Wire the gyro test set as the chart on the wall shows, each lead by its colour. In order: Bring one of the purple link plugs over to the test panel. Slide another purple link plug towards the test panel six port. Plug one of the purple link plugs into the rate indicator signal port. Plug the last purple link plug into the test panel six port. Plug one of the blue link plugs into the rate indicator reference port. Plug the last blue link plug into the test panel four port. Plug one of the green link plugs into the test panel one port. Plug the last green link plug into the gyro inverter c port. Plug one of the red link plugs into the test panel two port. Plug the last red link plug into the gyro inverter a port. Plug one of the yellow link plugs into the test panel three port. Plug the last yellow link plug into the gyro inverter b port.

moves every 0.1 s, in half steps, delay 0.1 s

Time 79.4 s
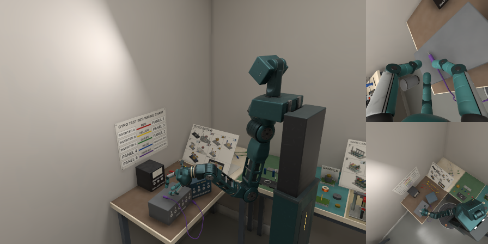C518 R482679502432572515570570485026t500478652i519511653m482511653e586687506

R493522501
R497510501
hold
hold
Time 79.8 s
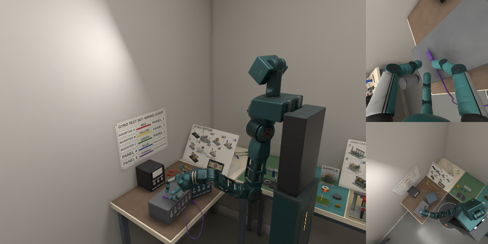C518 R481682502432572515570570485026t500478652i519511653m482511653e587687506

hold
hold
R491504504500512500500
R484506509500524500500
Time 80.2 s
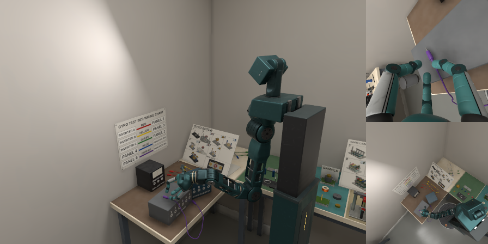C518 R480683502433572518569570481026t500478652i519511653m482511653e586687506

R480508512500530500500
R480508512500530500500
R480508512501530498500
R481508510501528498500
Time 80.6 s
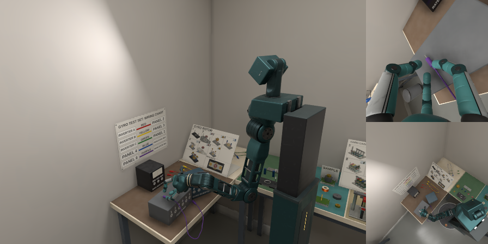C518 R476684505439572533564569466026t500478652i519511653m482511653e578685502

R484510509500518500500
R489514508
R493514505
R498510504t500501500i498499499m502499499
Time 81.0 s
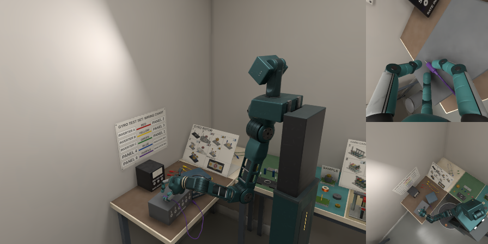C518 R473687507441572536562569463026t500478652i519511653m482511653e575685501

R500508500i499499500m501500500
R500508500t500502500m501499500
R500508500t500503499i495497498m505497498
R500510500t500509496i488493494m512493494
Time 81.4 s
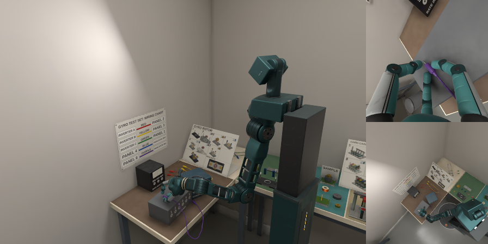C518 R473688507440572536562570463018t500481652i515508651m485508651e576685501

R500512500t500518491i477487486m523487486
R500508500t500526484i469482475m531482475
Rt500523484i467481470m534481470
R500506500t500512491i467481470
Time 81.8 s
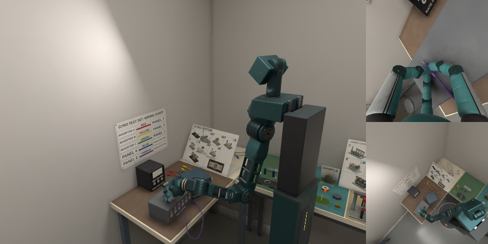C518 R473689507440572536561570463000t500501641i511506649m489506649e576685501

Rt500508495m533481470
R500506500t500507496i467481469
R500498500m533481469
R500490500
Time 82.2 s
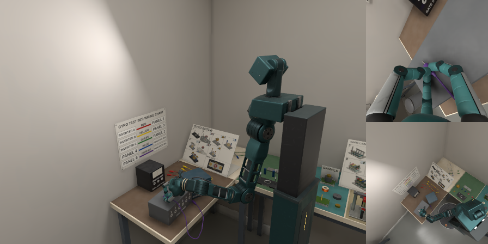C518 R474689507440572536562569463000t500501642i511506649m489506649e576685501

R499480502i466481469m534481469
R500472500t500508494i467482470m533482470
R500466500i467482470m533482470
R500466500i467482470m533482470
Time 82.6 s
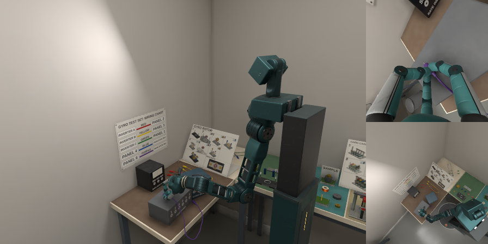C518 R473683507440572536562569463000t500501642i511506649m490506649e574684500

R500478500i467482470m533482470
R500492500i467482470m533482470
Ri467482470m533482470
Ri467482470m533482470
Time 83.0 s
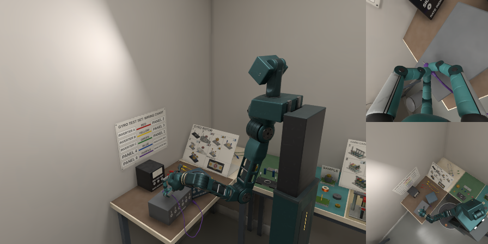C518 R473681507440572536562569463000t500501642i511506649m490506649e573684500

Ri467482470m533482470
R498500508500502500500i467482470m533482470
R493498526i467482470m533482470
R488498546498502499500i467482470m533482470
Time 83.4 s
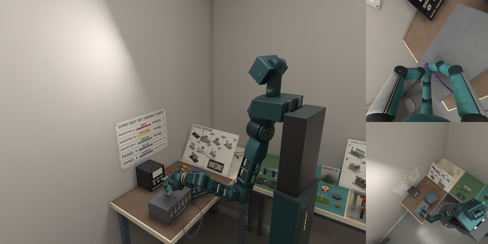C518 R473681509441572536562569463000t500501642i511506649m490506649e572684500

R485498565498504499500i467482470m533482470
R479496580499506497500i467482470m533482470
R477496592499508497500i467482470m533482470
R474498597497508496500i467482470m533482470
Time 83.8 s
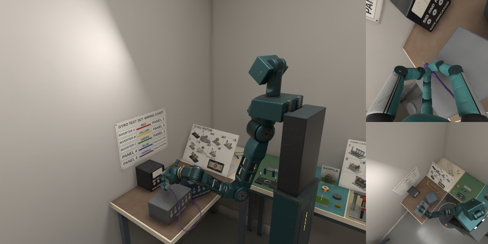C518 R469680525444574538561568459000t500501642i510506649m490506649e569683504

R472500601497508496500i467482470m533482470
R472504601497510496500i467482470m533482470
R472516596498508499500i467482470m533482470
R475534578498506499500i467482470m533482470
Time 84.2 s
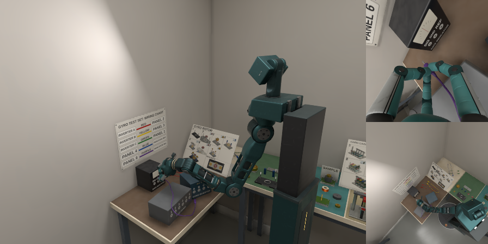C518 R463682546448576539560565454000t500501642i510506649m490506649e562680511

R481554547i467482470m533482470
R488560518i467482470m533482470
R495556504i467482470m533482470
R500538500i467482470m533482470
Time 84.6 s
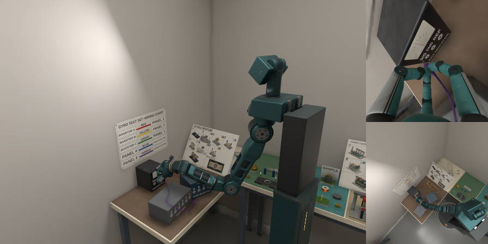C518 R460694553449576540560565453000t500501642i510506649m489506649e562681513

R500520500i467482470m533482470
Ri467482470m533482470
R500500500i467482470m533482470
Ri467482470m533482470
Ri467482470m533482470
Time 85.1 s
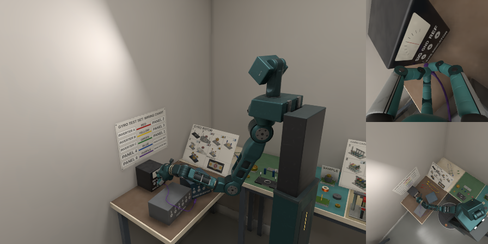C518 R460696553449576540560565453000t500501642i510506649m489506649e563681513

Ri467482470m533482470
Ri467482470m533482470
Ri467482470m533482470
R499504502i467482470m533482470
R495514504i467482470m533482470
R494522506i467482470m533482470
R493526508502500501500i467482470m533482470
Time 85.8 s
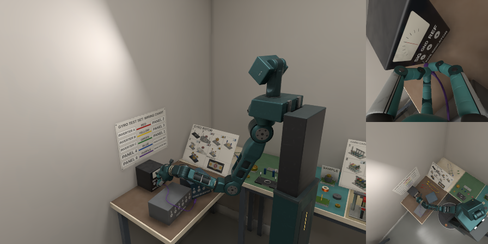C518 R459699554449576540560565453000t500501642i510506649m489506649e563681513

R494522506i467482470m533482470
R496512503i467482470m533482470
Ri467482470m533482470
Ri467482470m533482470
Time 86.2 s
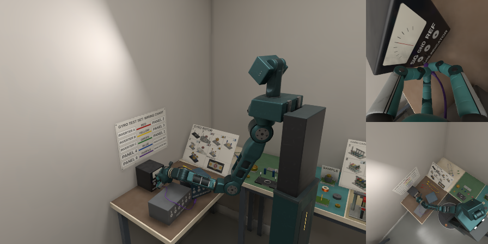C518 R458701554448576540560565454000t500501642i510506649m489506649e563681513

Ri467482470m533482470
Ri467482470m533482470
Ri467482470m533482470
Ri467482470m533482470
Ri467482470m533482470
Ri467482470m533482470
R498500504499498497500i467482470m533482470
R495500504i467482470m533482470
R493500505498498499500i467482470m533482470
R494500503i467482470m533482470
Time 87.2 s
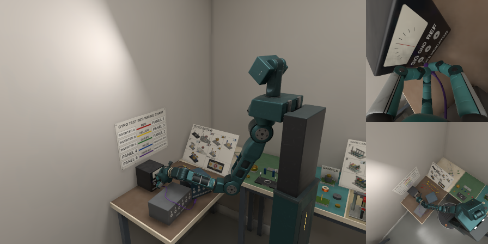C518 R457701555449577539561564454000t500501642i510506649m489506649e562680514

R495498504i467482470m533482470
R495498504i467482470m533482470
R494500506i467482471m533482470
R494500506i467482470
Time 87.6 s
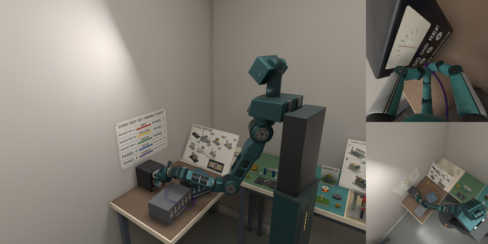C518 R456701556449577539561564454000t500501642i510506649m490506649e561680514

R495500504i467482470m533482470
Ri467482470m533482470
R496502503i467482470
Ri467482470
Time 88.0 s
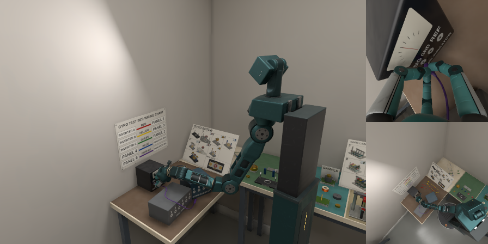C518 R456701556449577539561564454000t500501641i510506649m490506649e560680514

Ri467482470
R493500505i467482470
R489500508i467482470
R488502509i467482470
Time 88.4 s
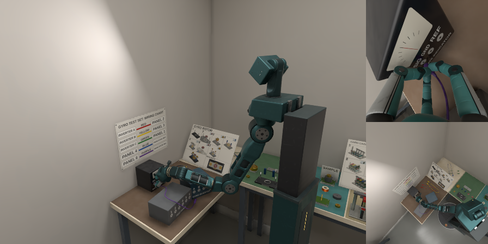C518 R455701557449577539561564454001t500502641i510506649m490506649e560679514

R489500508i467482470
R489500508i467482470m533482470
Ri467482470
Ri467482470
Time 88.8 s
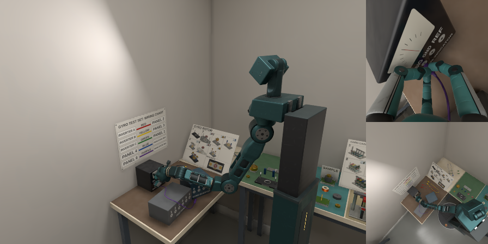C518 R455701557449577539561564453000t500502641i510506649m490506649e559679515

Ri467482470
Ri467482470
R489498508i467482470
Ri467482470
Ri467482470
Ri467482470
Ri467482470
Ri467482470
R489498508i467482470
R486498508i467482470
Ri467482470
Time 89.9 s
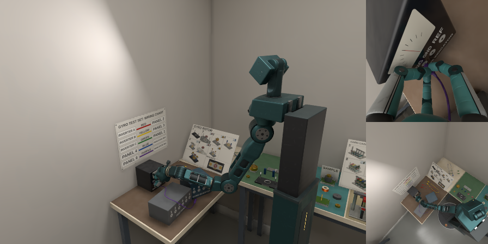C518 R455701557449577538562564453000t500502641i510506649m490506649e558679515

Ri467482470m533482471
Ri467482470m533482471
Ri467482470m533482471
Ri467482470m533482471
R489498508i467482470m533482471
R488498509i467482470m533482471
Ri467482470m533482471
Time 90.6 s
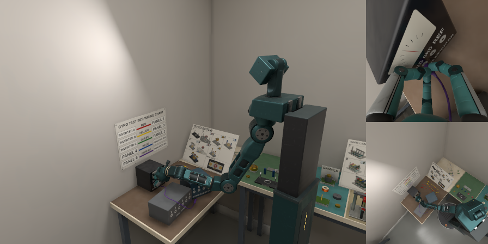C518 R454701557449577538561564453000t500502641i510506649m490506649e558679515

R488498509i467482470m533482471
Ri467482470m533482471
Ri467482470m533482471
Ri467482470m533482471
Ri467482470m533482471
R488498509i467482470m533482471
R485498510t500508494i467482470m533482471
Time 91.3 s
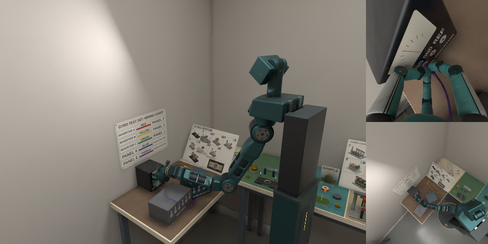C518 R454701557449577538561564453000t500502641i510506649m490506649e558678515

Ri467482470m533482471
Ri467482470m533482471
Ri467482470m533482471
Ri467482470m533482471
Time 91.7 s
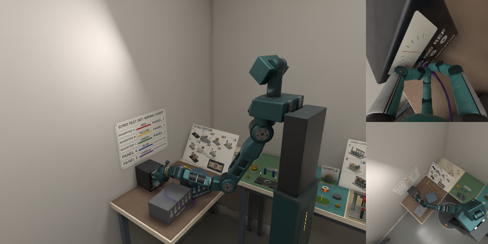C518 R453701557449577539561564454001t500502641i510506649m490506649e557678515

R493496508502500501500i467482470m533482471
R494498506504500505500i467482470m533482471
R494498506509500509500i467482470m533482471
R494498506509500512500i467482470m532482471
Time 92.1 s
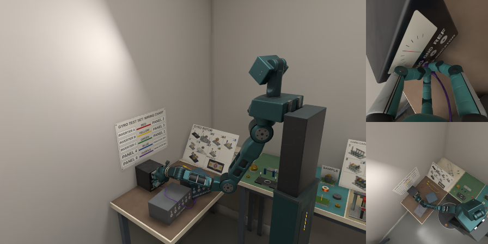C518 R453701557446573541559568456001t500502641i510506649m490506649e558679515

R494496506509500509500i467482470m533482471
R491496509506500506500i467482470m533482471
R490496510i467482470m533482471
R491496509i467482470m533482471
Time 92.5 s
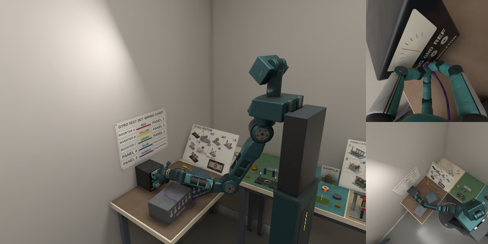C518 R453701558444571543557571458001t500502641i510506649m490506649e559679514

Ri467482470m533482471
Ri467482470m533482471
Ri467482470m533482471
R494496506i467482470m533482471
R499498502i467482470m533482471
R503500499t500505497i478488484m522488485
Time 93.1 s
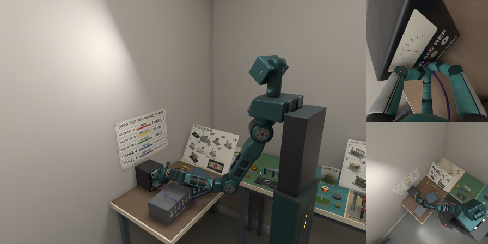C518 R453701558444571543557571458001t500502641i510506649m490506649e560679514

Rt500501499i496498498m504498498
R504500497t500499500i501500500m499500500
R506498497t500498500i501501500
R508496493t500500499i499500500
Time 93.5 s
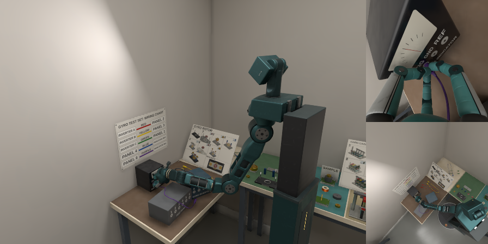C518 R453701557444570544556571458002t500501642i512507650m488507650e560680514

R513492489t500499500i500500499
R514486487t500497501i502501500m498501500
R518476485t500494502
R517474486t500488507i504503502m496502502
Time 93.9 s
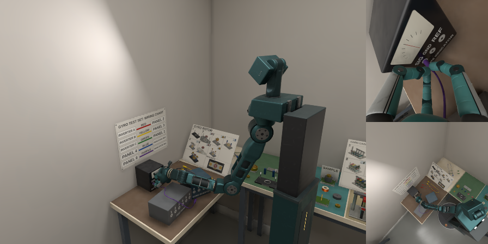C518 R456698555444570544556571458005t500498642i513508650m487508650e563681513

R509484491t500486508i505503502m496503502
Rt500487507m496502502
Rt500491504i503502501m497502501
R500500500t500494503
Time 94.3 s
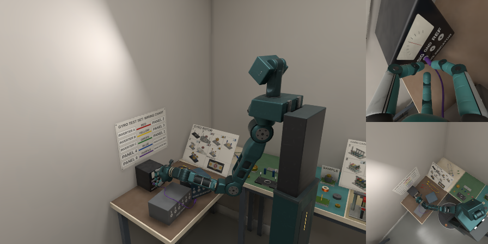C518 R457696553444570544556571458023t500481651i518510652m482510652e564681512

R501492498t500497501m500500501
R505474496t500505498i492496497m508495497
R509454491t500501500i498499500m501499500
R516438484t500506498i492496497m508496496
